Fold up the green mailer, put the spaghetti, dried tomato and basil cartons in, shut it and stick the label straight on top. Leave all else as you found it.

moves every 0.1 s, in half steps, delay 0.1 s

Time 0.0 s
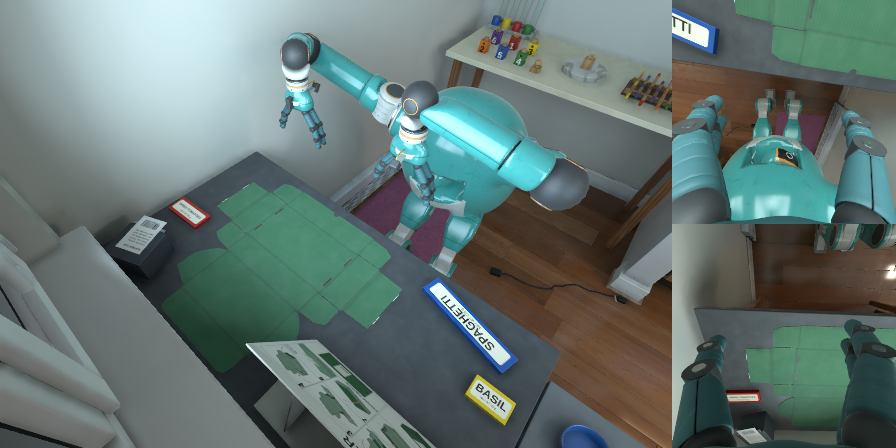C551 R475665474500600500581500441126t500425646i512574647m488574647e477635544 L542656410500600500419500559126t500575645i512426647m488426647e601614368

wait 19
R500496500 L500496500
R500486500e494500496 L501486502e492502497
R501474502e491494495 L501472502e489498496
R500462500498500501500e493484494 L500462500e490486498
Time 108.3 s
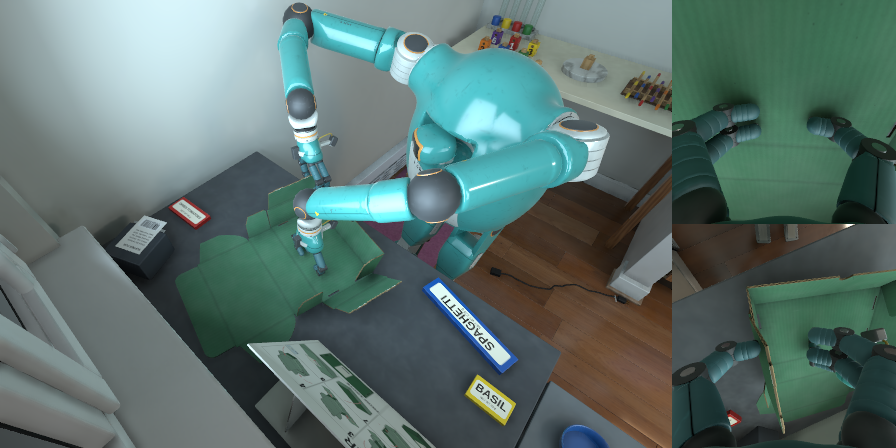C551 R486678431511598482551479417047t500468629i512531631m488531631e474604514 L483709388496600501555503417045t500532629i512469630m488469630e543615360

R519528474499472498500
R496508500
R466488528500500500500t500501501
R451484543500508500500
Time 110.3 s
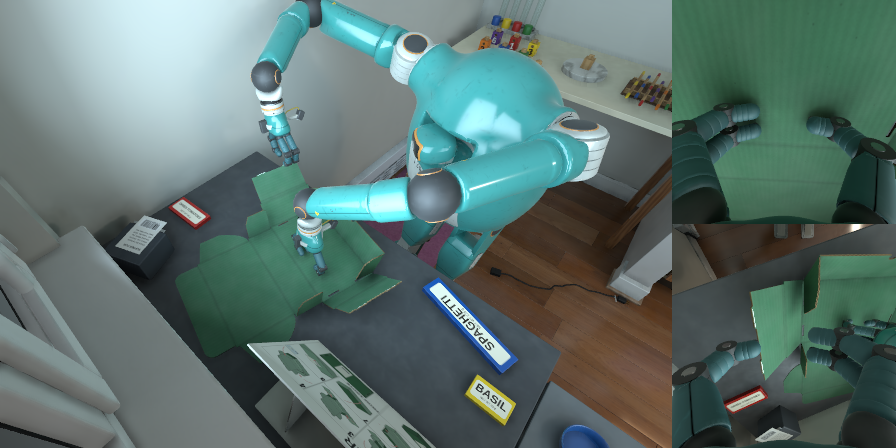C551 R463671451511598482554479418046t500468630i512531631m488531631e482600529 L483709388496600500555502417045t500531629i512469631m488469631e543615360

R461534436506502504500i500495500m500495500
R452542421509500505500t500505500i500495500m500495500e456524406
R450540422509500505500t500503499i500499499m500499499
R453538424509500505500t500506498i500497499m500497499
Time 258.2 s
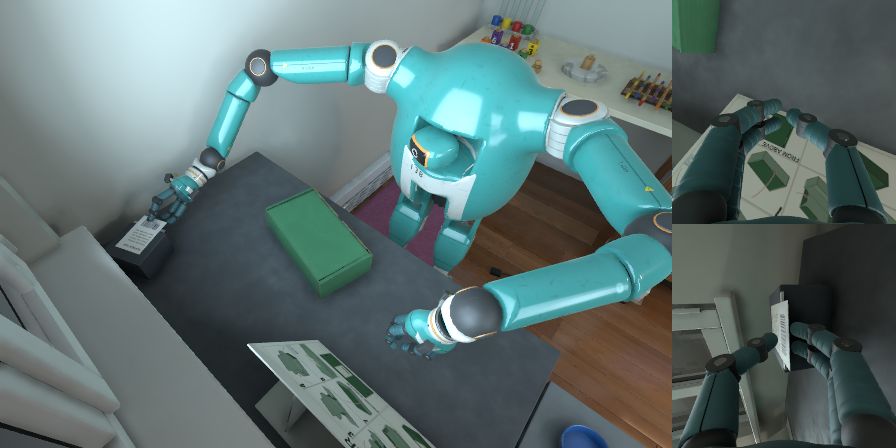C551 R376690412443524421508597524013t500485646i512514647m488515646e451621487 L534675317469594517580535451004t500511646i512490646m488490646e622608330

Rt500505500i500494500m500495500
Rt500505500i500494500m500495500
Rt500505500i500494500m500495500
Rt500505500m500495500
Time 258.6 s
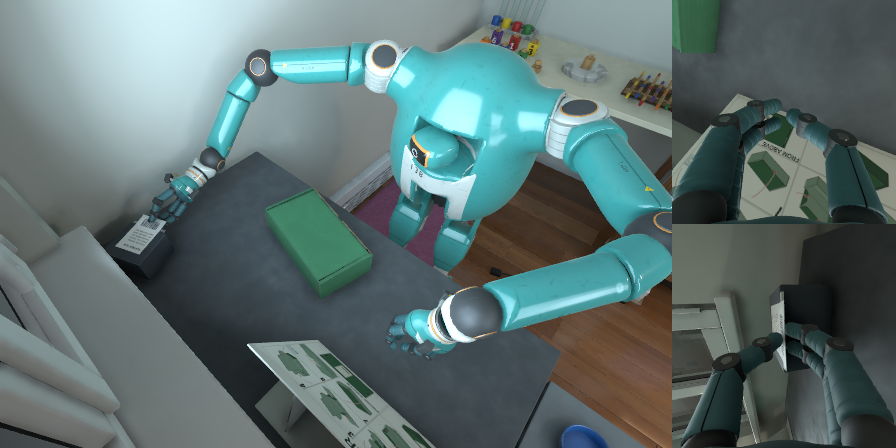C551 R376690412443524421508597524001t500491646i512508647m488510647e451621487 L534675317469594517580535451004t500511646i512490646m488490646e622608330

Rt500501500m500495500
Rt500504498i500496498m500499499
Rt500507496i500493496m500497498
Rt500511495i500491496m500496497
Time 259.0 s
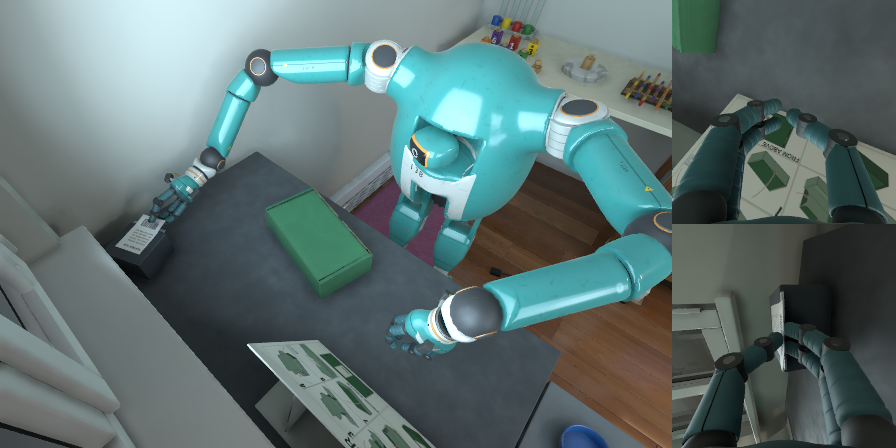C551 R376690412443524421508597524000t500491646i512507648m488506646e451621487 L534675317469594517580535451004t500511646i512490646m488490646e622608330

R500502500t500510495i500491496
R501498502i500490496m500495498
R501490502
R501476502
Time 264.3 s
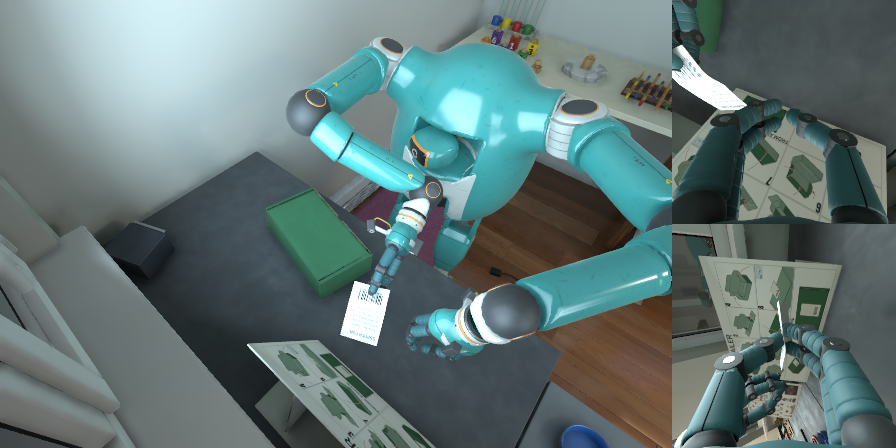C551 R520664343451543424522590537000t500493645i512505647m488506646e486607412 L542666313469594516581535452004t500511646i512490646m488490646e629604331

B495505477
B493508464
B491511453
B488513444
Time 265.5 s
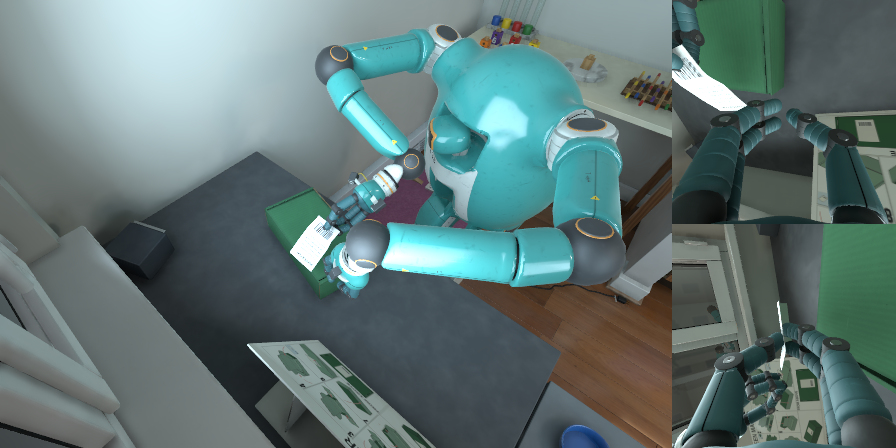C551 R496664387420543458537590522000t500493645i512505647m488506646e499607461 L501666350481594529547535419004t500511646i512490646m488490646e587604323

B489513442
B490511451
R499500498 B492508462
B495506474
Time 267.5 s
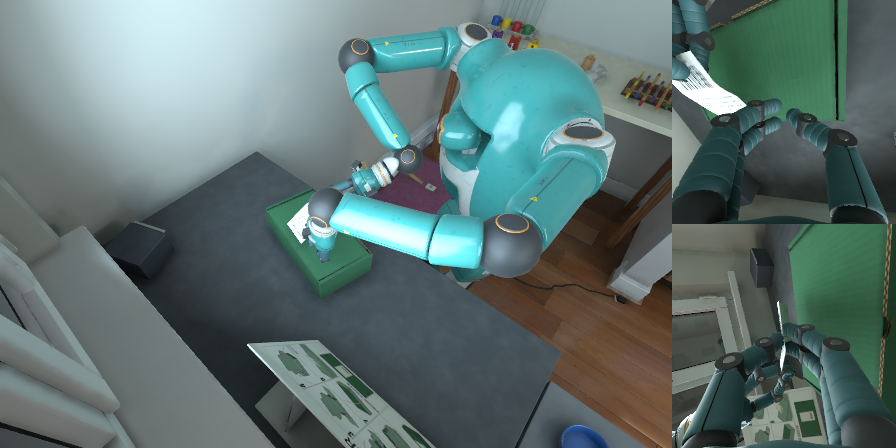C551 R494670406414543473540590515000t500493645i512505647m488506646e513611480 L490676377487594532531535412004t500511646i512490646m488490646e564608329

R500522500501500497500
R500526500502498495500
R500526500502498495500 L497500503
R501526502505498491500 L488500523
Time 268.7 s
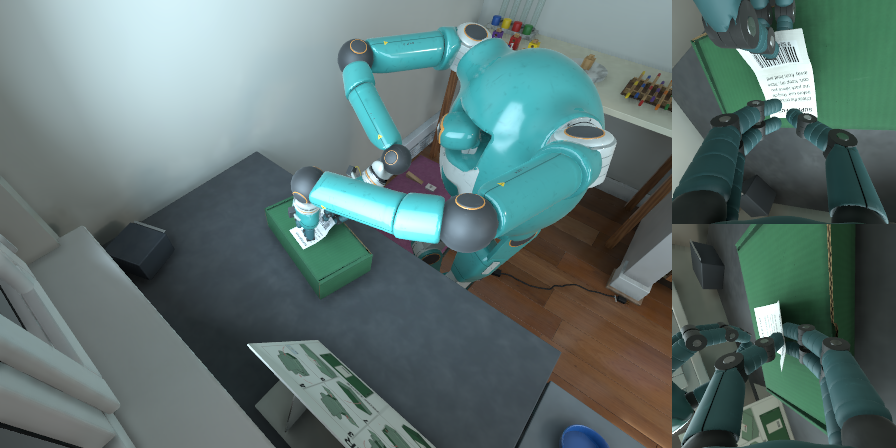C551 R496683408431571483564570530000t500493645i512505647m488506646e513612482 L480679395487594532531535411004t500511646i512490646m488490646e553611342

R500500500 L493522514
L497520508
L499518503
L499512498
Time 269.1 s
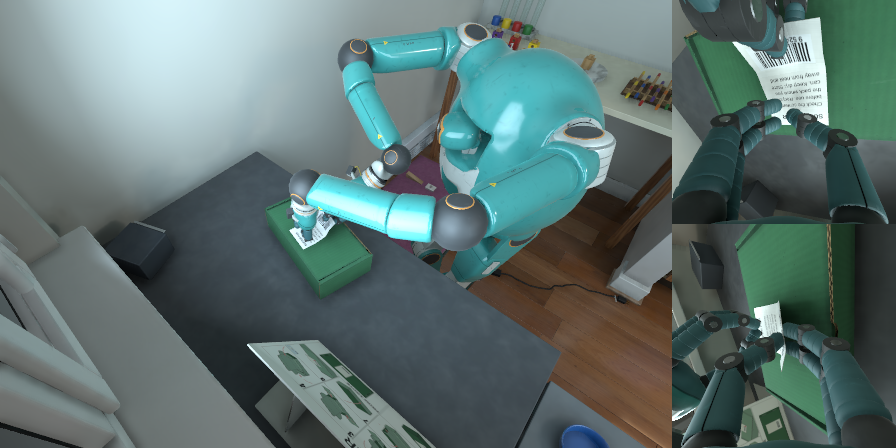C551 R496683408431571483564570530000t500493645i512505647m488506646e513612482 L478683397487594532531535412004t500511646i512490646m488490646e550614345

hold
L500500500
hold
L500500500
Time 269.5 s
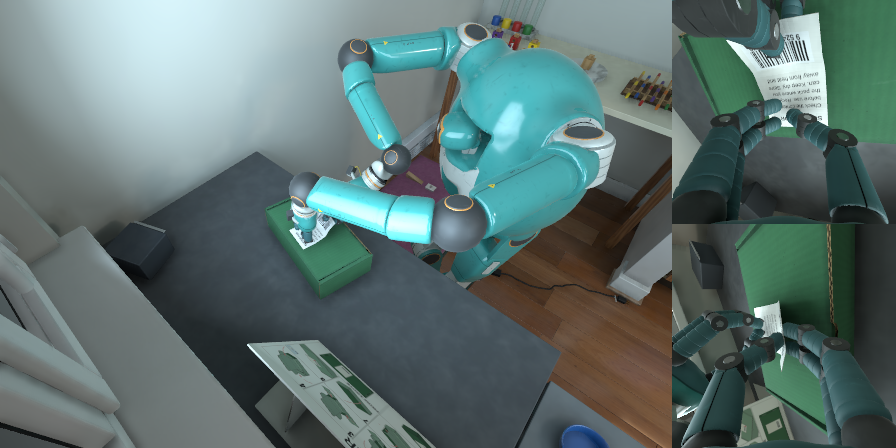C551 R496683408431571483564570530000t500493645i512505647m488506646e513612482 L478684397487594532531535412004t500511646i512490646m488490646e550615345

L500506500
L500512500
L500514500
L501514502
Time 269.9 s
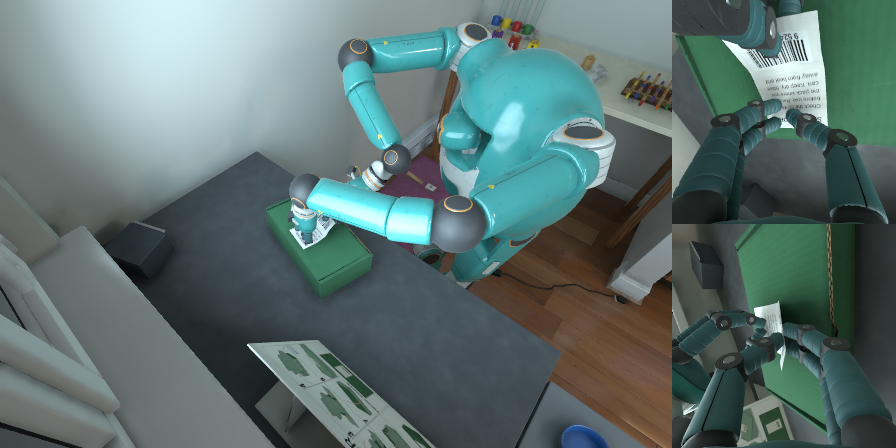C551 R496683408431570483564570530000t500493645i512505647m488506646e513612482 L478685397487594532531535412003t500510645i512490646m488490646e550615345

L501514502
hold
L499512503t500504502
Lt500506503
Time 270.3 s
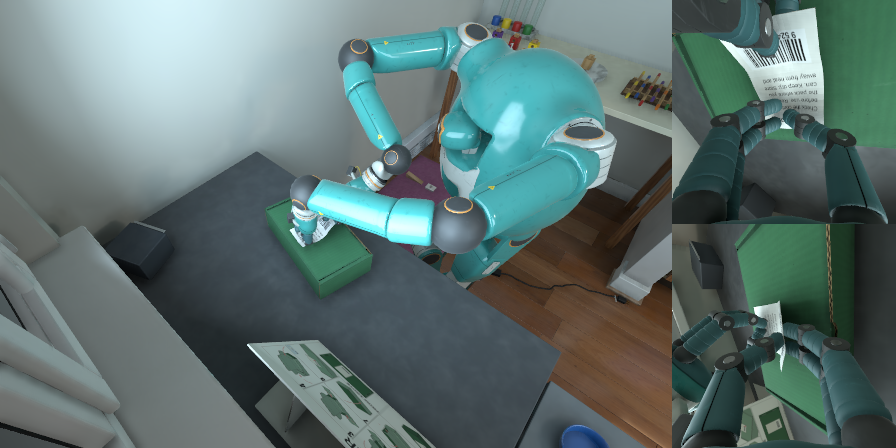C551 R496683408431571483564570530000t500493645i512505647m488506646e513612482 L478686397487594532531535412000t500507643i512490646m488490646e550616345

hold
Lt500508504
hold
Lt500509504
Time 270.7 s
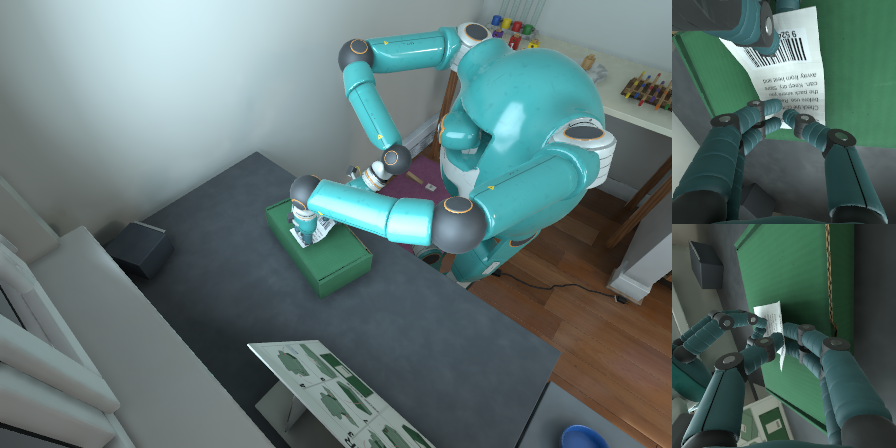C551 R496683408431571483564570530000t500493645i512505647m488506646e513612482 L478686397487594532531535412000t500507644i512490646m488490646e550616345

Rt500507497i500495498m500495497 Lt500510504
Rt500502499i500498499m500498499 L501514502
Rt500499500i500501500m500501500 Lt500511505
Rt500498500i500502500m500502500 Lt500511505
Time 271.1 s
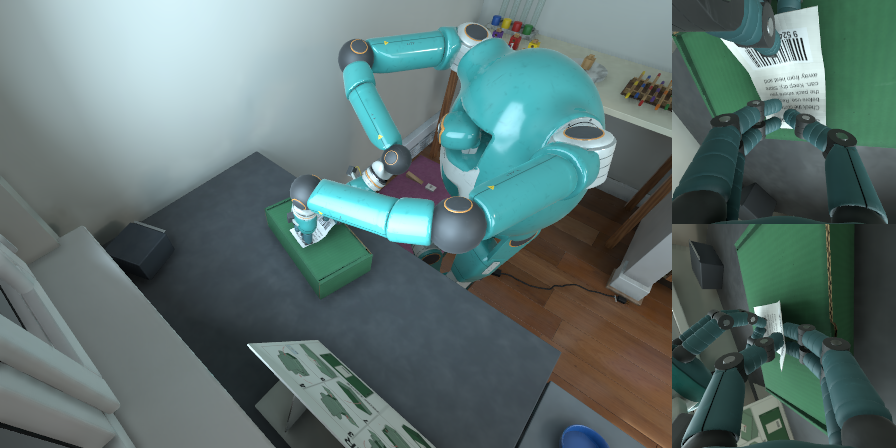C551 R496683408431570483564570530000t500492645i512505647m488507646e513612482 L478686397487594532531535412001t500508644i512490646m488490646e550616345

Rt500497500i500504500m500503500 Lt500512505
Rt500496500i500505500m500504500 Lt500512505
Rt500490500i500514500m500511500 Lt500513505
Rt500491500i500515499
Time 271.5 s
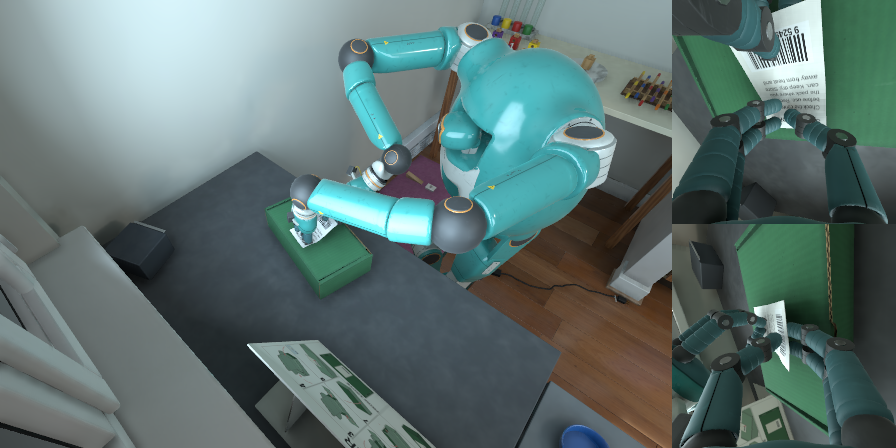C551 R496683408431570483564570530005t500488646i512509647m488510646e513612482 L478686397486594532531535412001t500509644i512490646m488490646e550616345

Ri500514499 Lt500514505
Rt500497500i500510499
Rm500502500 L501514502
R505498502 Lt500515505
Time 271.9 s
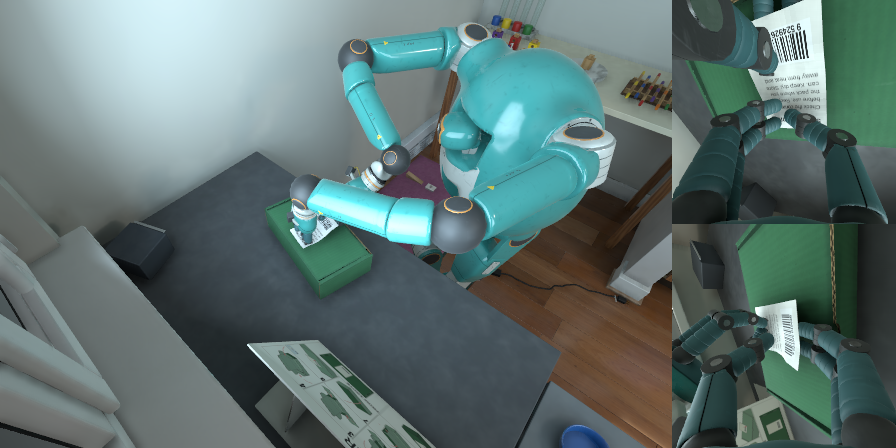C551 R495683407431570483564571530023t500480646i512521646m488520646e513613482 L478686397487594532531535412002t500509645i512490646m488490646e550616345

Ri500504500 Lt500515505
R509498505i500503500
R512498508i500502500m500499501
R516498511i500501500 Lt500515505
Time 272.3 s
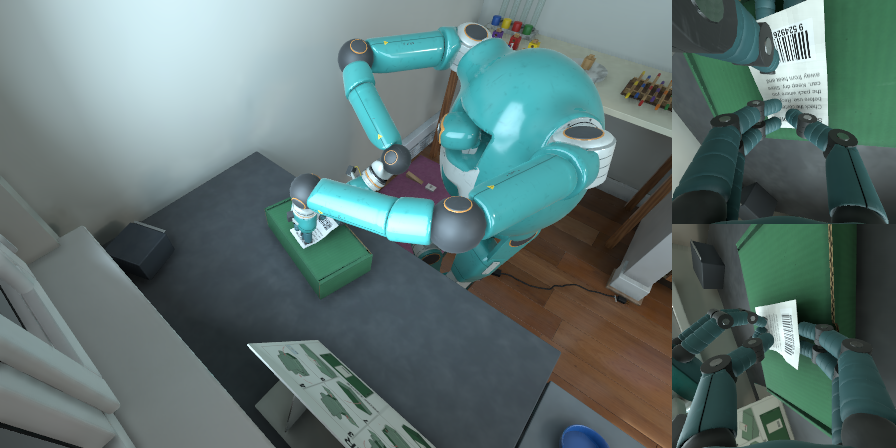C551 R496683408431570482564571530024t500480646i512522647m488521646e513612482 L478686397487594533531535412003t500510645i512490646m488490646e550616345

R518498512i500499500m500499500 L501514497
R510498509i500496500m500498500
R509500505i500496500
R509500505m500499500 Lt500514504
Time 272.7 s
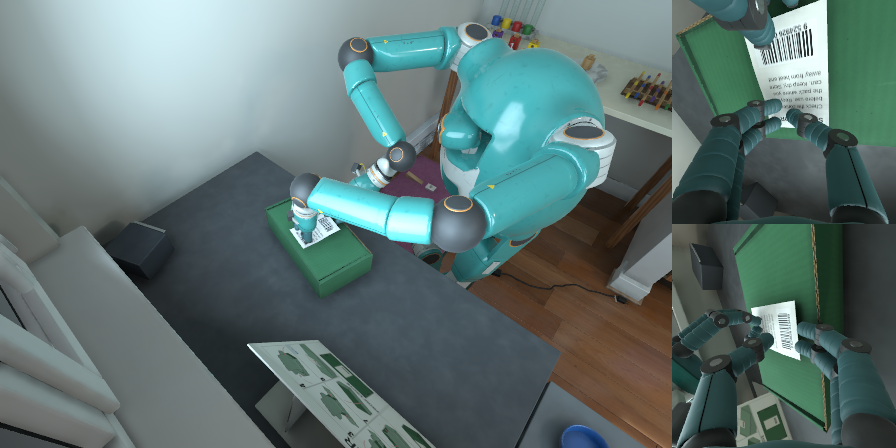C551 R499682410431570483564570530023t500480646i512521646m488519647e513612483 L478685398486594533531535412004t500511645i512490646m488490646e550616345

R510500507 Lt500513504
hold
hold
hold
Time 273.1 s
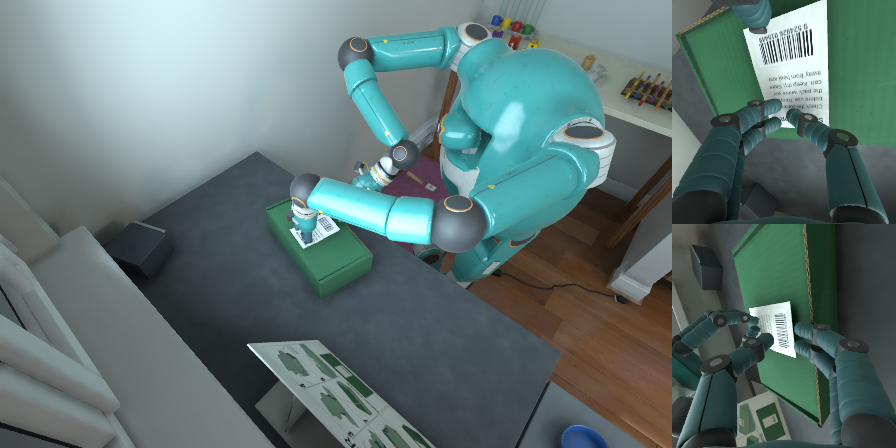C551 R501682411431570483564570530022t500480646i512519646m488519647e513612483 L478685398486594533531535412004t500511645i512490646m488490646e550616345

Lt500512504
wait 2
R497502499 Lt500511504
hold
R499502498
L501516497
R496498502
R489484516
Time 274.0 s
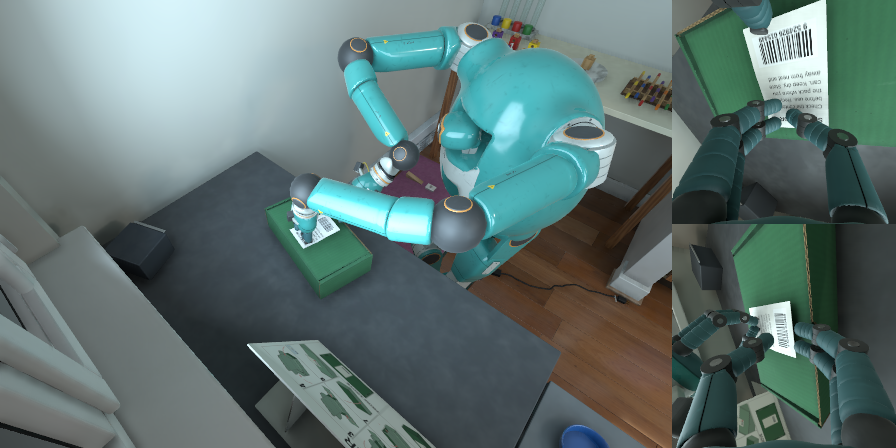C551 R501682411431570483564570530022t500480646i512519646m488519647e513612483 L478685398486594533531535412003t500511645i512490646m488490646e550616345

R479468531501500497500 Lt500511503
R459462551504500494500 L501516497
R442464567507500490500
R435464575508500488500 L501516497t500511504
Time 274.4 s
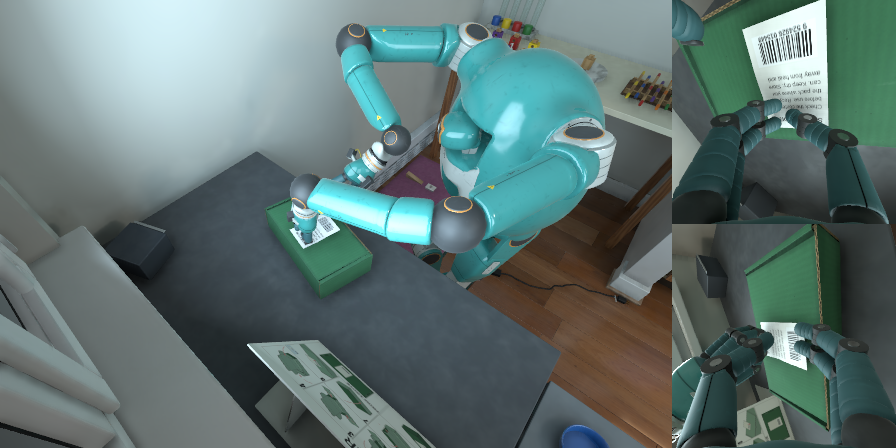C551 R495676419433573484566568532022t500480646i512519646m488519647e511607491 L478686398486594533531535412003t500510645i512490646m488490646e550616345

R435464575510500487500
R435466575510500487500
R434468573508500488500
R442470565507500490500 L501516497t500511504
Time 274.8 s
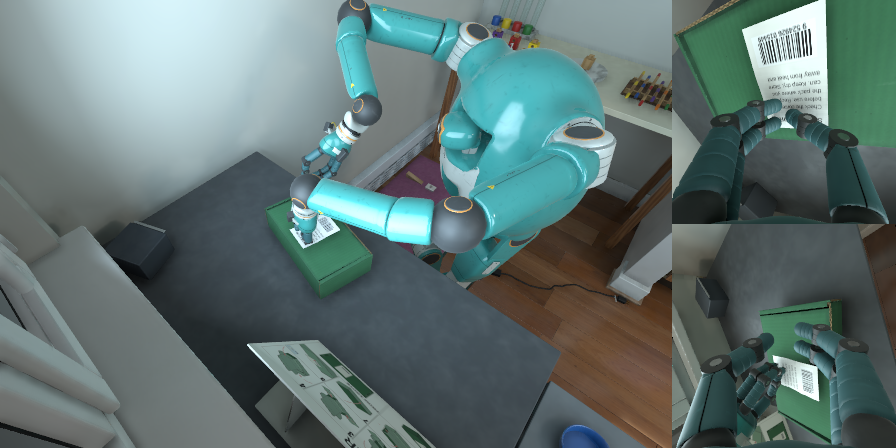C551 R481668436440579489572559536022t500480646i512519646m488519647e512599510 L478686397486594533531535412003t500510644i512490646m488490646e550616345

R452476554507500490500
R472486530
R489496509
hold
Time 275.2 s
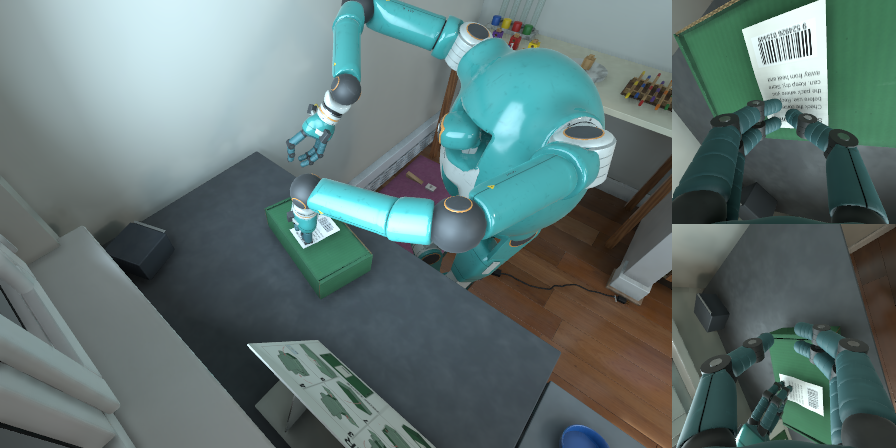C551 R474664446445583491575554538022t500480646i512519646m488519647e515595521 L478686397486594532531535412003t500510644i512490646m488490646e550616345

Lt500511505
hold
L496516495
L491514491
L488512488
L485512487
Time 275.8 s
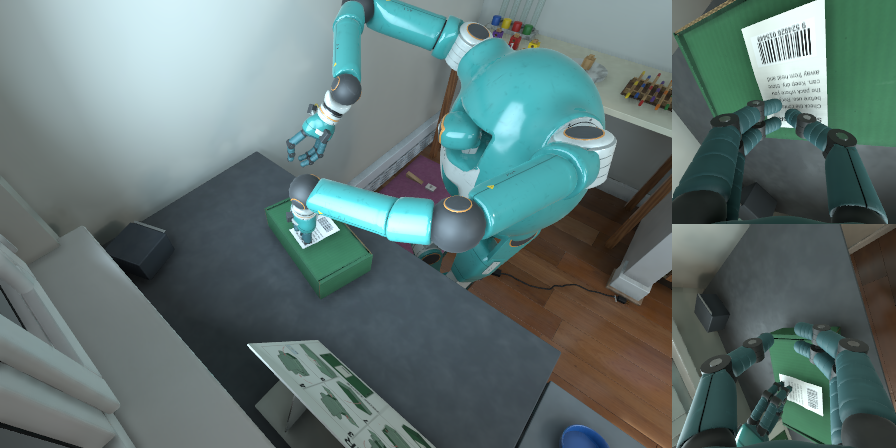C551 R474664446444583491575555538022t500480646i512519646m488519647e515595521 L478686397487594533531535412002t500510645i512490646m488490646e550616345

L487512486
L490512487
L493512490
hold
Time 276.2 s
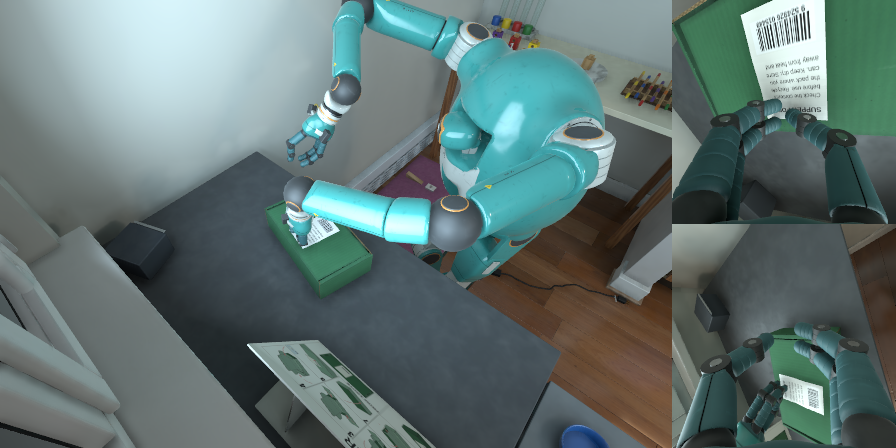C551 R474664446444583491575555538022t500480646i512519646m488519647e515595521 L475685395487594533531535412003t500510645i512490646m488490646e549617347

L507514501
L518512507t500511503
L528512514
L530514517t500510503
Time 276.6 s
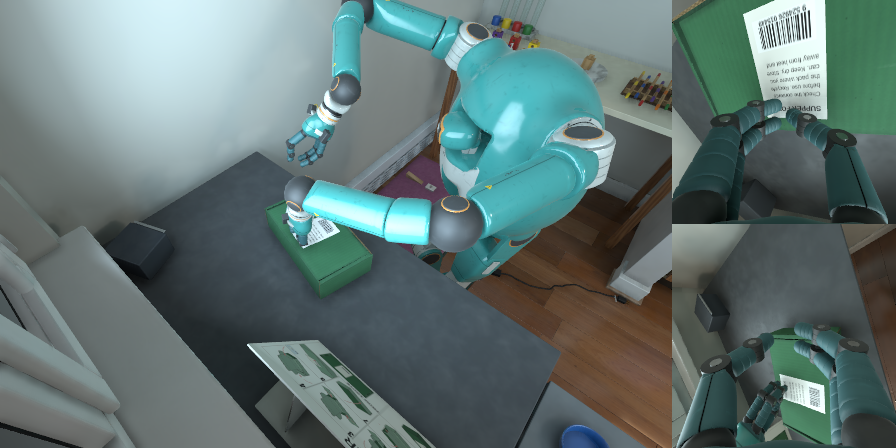C551 R473664445444583491575554538022t500480646i512519646m488519647e515595521 L476685396486594532531535412004t500511646i512490646m488490646e550617346

L530512517
L530512517t500508502
L529512516t500507502
L529512516t500506502
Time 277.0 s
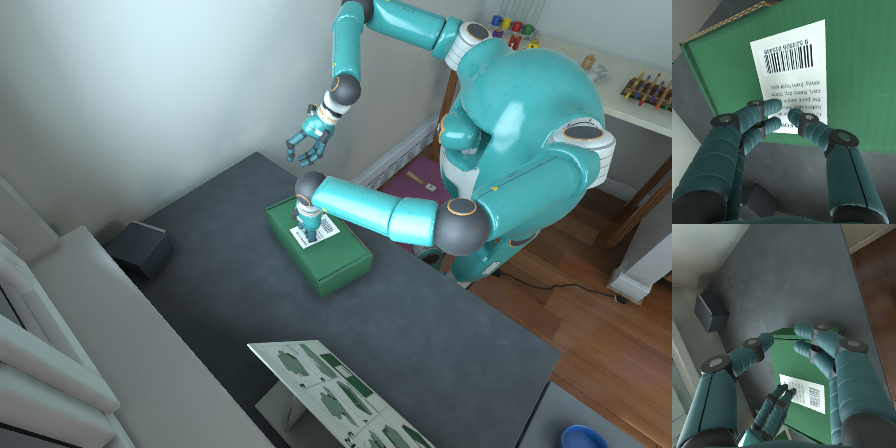C551 R473664445444583491575554538022t500480646i512519646m488519647e515595521 L481685399486594532531535411006t500513646i512490646m488490646e552615343

L530512517t500505502
L530510517
L530510517t500504502
L527510516
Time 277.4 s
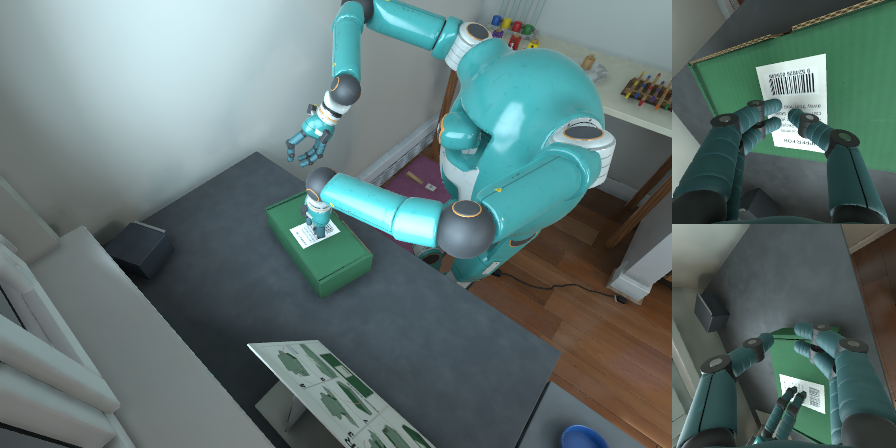C551 R473664445444583491575554538022t500480646i512519646m488519647e515595521 L487685403486594532531535411006t500513646i512490646m488490646e553614341

L527510516t500504502
L527510516t500504502
L527508516t500504502
L527508516t500504502
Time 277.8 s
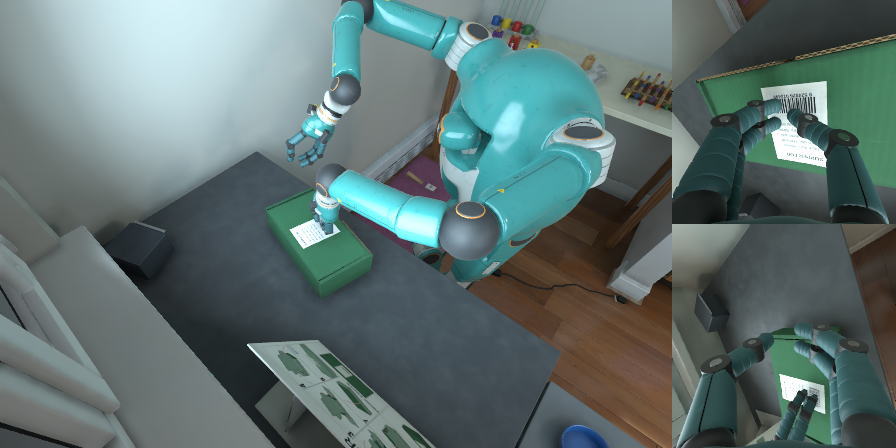C551 R473664445444583491575554538022t500480646i512519646m488519647e515595521 L492686406486594532531535411005t500512646i512490646m488490646e554614340

L527510516t500503502
L527510516
hold
L509508505
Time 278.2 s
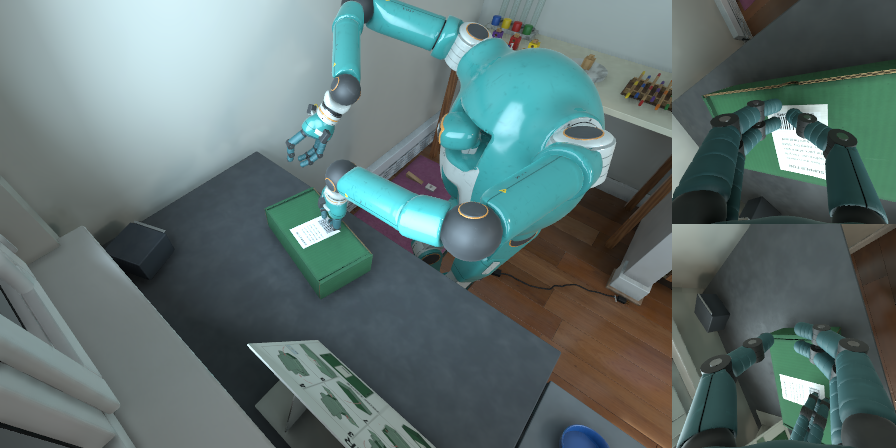C551 R473664445444583491575554538022t500480646i512519646m488519647e515595521 L497686409487594532531535411004t500511646i512490646m488490646e554613339

hold
hold
L503492501t500509501i500496500m500496500
L505476498t500519501i500488500m500488500
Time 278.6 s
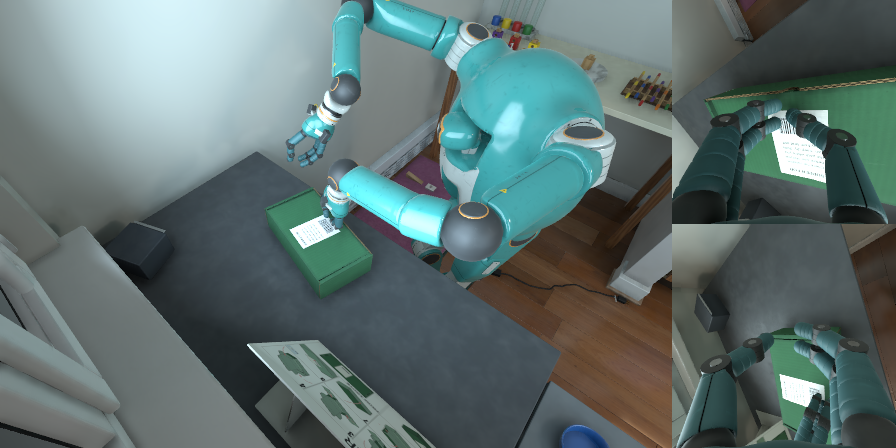C551 R473664445444583491575554538022t500480646i512519646m488519647e515595521 L497686410487594532531535412004t500511646i512490646m488490646e554613339

L509462485498500501500i500488500m500488500
L518456468495498502500t500507499
L535458445489496505500t500499498
L548462426485494506500t500497499m500498500e553450452
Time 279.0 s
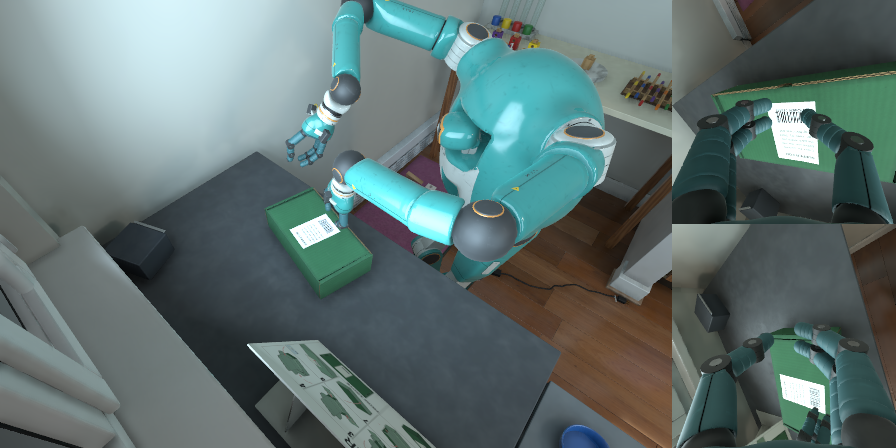C551 R473664445444583491575555538022t500480646i512519646m488519647e515595521 L500678405485594530531533411031t500527646i512478646m488478646e557609336

Re500494496 L553466417483494505500
L553466417481494506500t500499500
L555466417482492508500
L554468419484492507500
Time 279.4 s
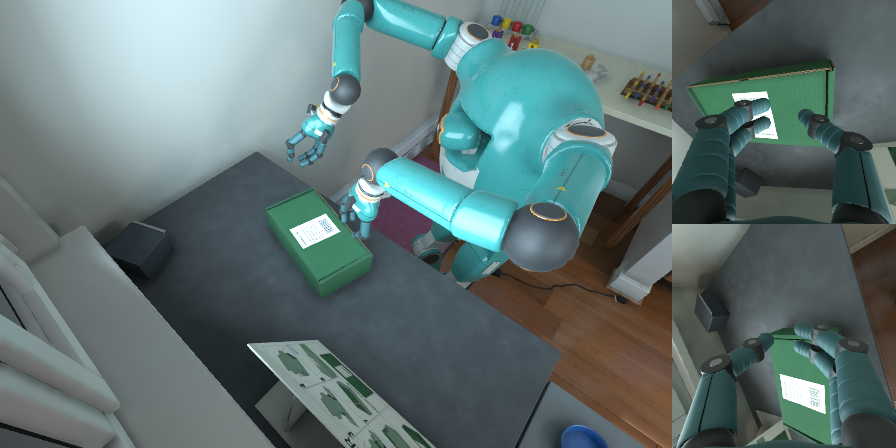C551 R473664445444583491575555538022t500480646i512519646m488519647e515594521 L512670388479596516534523409030t500525646i512477646m488477647e570599325

L546472427485494505500
L538476442486496504500
L520486467
hold
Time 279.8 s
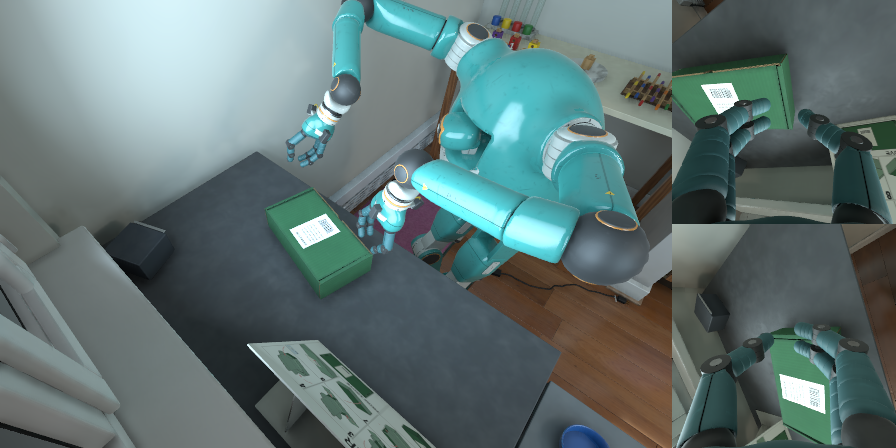C551 R473664445444583491575554538022t500480646i512519646m488519647e515594521 L521664373474596506537515408030t500524646i512477646m488477647e585594317

hold
hold
hold
hold
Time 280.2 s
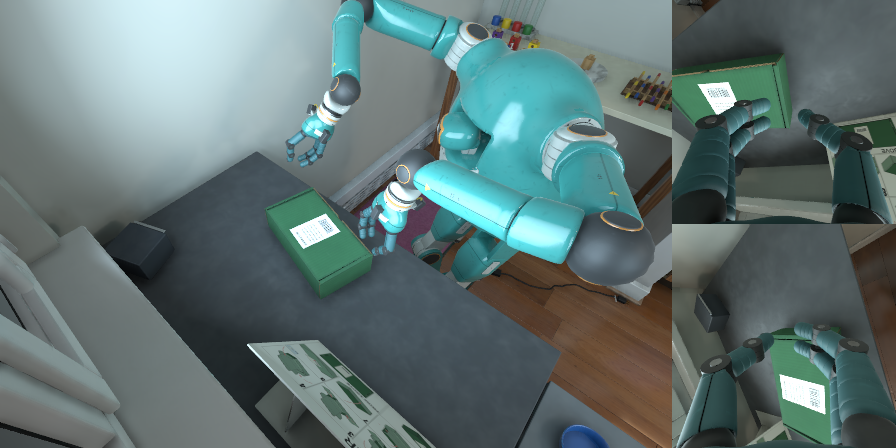C551 R473664445444583491575554538022t500480646i512519646m488519647e515594521 L521664373474597505537515408030t500524646i512477646m488477647e586593317

hold
hold
hold
hold
